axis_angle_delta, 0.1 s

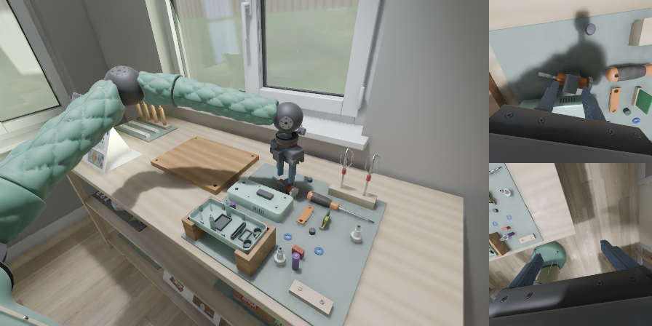R 564 -478 317, 0 0 -100, 0 -100 0, 110. L 814 23 75, 0 0 -100, -25 -97 0, 43. Base. Camera 263 -335 553, 60 59 -54, 67 -74 -7

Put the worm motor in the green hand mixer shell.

right position: 0.0 0.0 0.0
left position: 0.1 -0.2 -1.5; rotation: -0.78 -0.30 -0.55 0.4
base: 0.0 0.0 0.0
